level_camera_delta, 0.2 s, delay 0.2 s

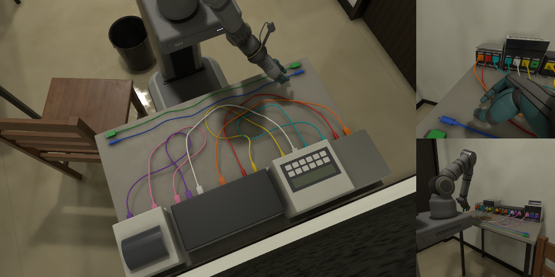R 209 915 557, 65 75 17, 26 -1 -97, 7, tips 13 25 104, 13 53 105, 6 36 62. Base. Camera 974, -5 94 35, 100 5 0

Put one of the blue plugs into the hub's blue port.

R516514525501488500499t500500500i500499500m500501501 B500500500
